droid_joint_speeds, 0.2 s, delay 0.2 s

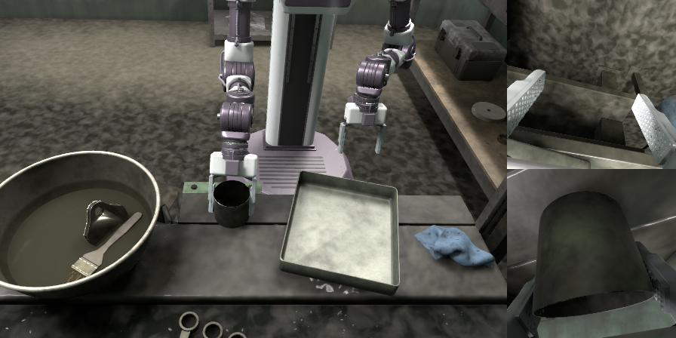R joints 10 2 -2 98 8 -72 -1, 585 -230 602, 57 -5 -82, 9 100 0, 87. L joints -15 19 -29 129 7 -94 27, 315 153 576, 26 0 -97, 0 100 0, 104. Torso joints 573. Camera 1226 -203 1348, -73 3 -69, 1 100 3

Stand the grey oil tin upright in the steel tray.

[0.21, 0.11, -0.26, 0.36, 0.09, -0.56, 0.10, 0.24, 0.00, 0.00, 0.00, 0.00, 0.00, 0.00, 0.00, 0.00, 0.000]
